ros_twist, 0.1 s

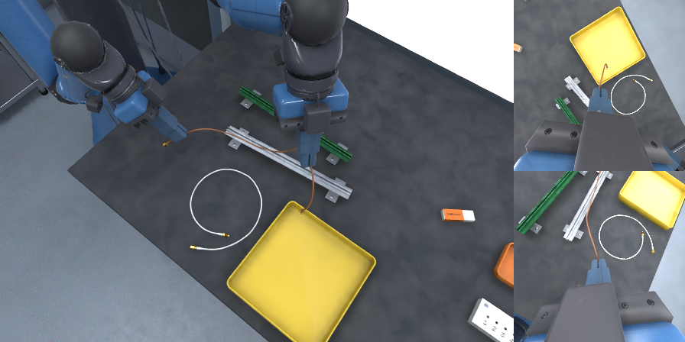R 499 -134 102, 53 27 -80, 71 -66 25, 1. L 734 -38 199, 30 -20 -93, -56 -83 0, 1. Camera 873 -288 705, -31 31 -90, 70 72 1

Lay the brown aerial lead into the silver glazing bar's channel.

right_twist: {linear: {x: -0.032, y: 0.160, z: -0.034}, angular: {x: 0.80, y: 0.52, z: -0.83}}
right_gripper: {position: 0.000}
left_twist: {linear: {x: 0.140, y: 0.143, z: -0.093}, angular: {x: -0.72, y: 0.02, z: 1.28}}
left_gripper: {position: 0.000}
